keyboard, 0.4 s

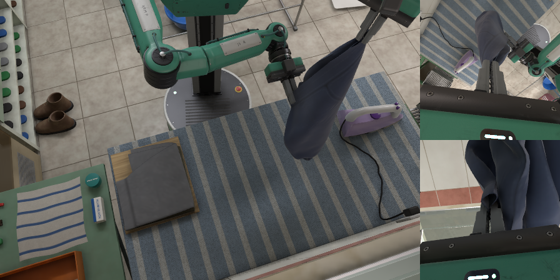R 251 831 475, 27 23 -93, 95 8 30, 4. L 308 498 431, -3 100 -4, -75 1 66, 3. Base. Camera 2037, -1 93 38, 100 1 0

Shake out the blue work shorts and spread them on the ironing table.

R> a14 r13 s8 i1 q4 j5 z2 L> d6 f8 w3 i1 e9 l1
